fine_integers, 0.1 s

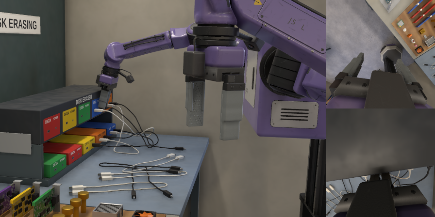R 631 -487 1030, 23 -2 -97, -11 -99 0, 11. L 250 525 1161, 1 0 -100, 48 -88 1, 94. Base. Camera 282 1201 1292, 6 -99 -16, -100 -7 2
63086,-48702,102961,31046,-1794,3662,1079,24968,52503,116126,30379,7822,74,9400,0,0,0

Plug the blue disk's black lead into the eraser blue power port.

63981,-48879,102160,31045,-1808,3645,0,24994,52465,116111,30387,7825,59,9400,3,0,0
